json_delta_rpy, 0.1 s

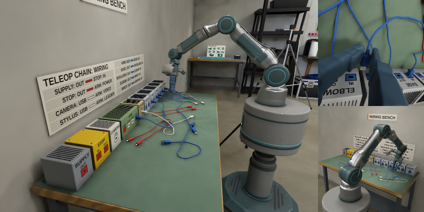R 651 108 895, -5 27 -96, -19 94 27, 15. Base. Camera 91 1285 1239, 46 -82 -34, -87 -49 0

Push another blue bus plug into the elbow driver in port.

{"arm": {"position": {"x": 12.2, "y": -1.5, "z": -8.2}, "rotation": {"roll": 0.1, "pitch": -0.1, "yaw": 0.8}, "grip": 0.00}}
